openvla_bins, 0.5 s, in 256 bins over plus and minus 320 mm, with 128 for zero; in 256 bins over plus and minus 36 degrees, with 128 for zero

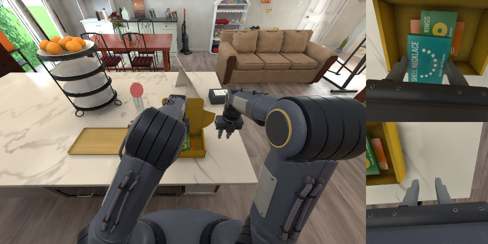R 201 68 660, 0 69 72, 100 0 1, 30. L -24 80 703, -1 70 72, 100 4 -3, 68. Base. Head 0 46. Camera 682, 0 -70 -72

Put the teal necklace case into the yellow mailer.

128 128 128 128 128 128 70 135 128 128 128 124 123 140 128 128 128 128 128
